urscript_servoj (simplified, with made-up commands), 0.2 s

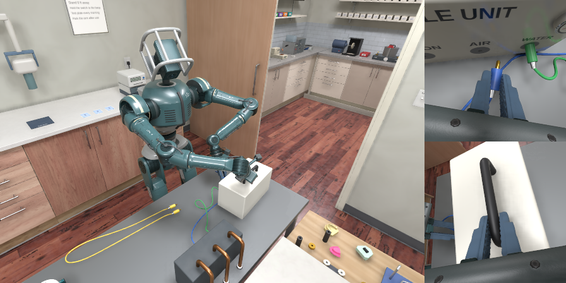R joints 77 7 -75 43 -66 80 -60, 562 33 186, -24 64 -73, 97 9 -23, 14. L joints 84 26 -118 121 -149 70 101, 413 47 75, 55 -14 -82, -24 -97 0, 14. Torso joints 483. Base. Camera 1022 -708 899, -58 62 -53, 72 69 2
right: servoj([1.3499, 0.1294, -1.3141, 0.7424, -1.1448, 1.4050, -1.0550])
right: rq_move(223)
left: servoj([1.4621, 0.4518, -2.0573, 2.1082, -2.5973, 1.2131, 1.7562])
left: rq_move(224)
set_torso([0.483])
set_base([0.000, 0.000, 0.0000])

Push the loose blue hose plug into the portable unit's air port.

right: servoj([1.3398, 0.1014, -1.3271, 0.6856, -1.1572, 1.4062, -1.0705])
right: rq_move(255)
left: servoj([1.3822, 0.4022, -2.0160, 2.0506, -2.6023, 1.3785, 1.9164])
left: rq_move(254)
set_base([0.000, 0.000, 0.0001])
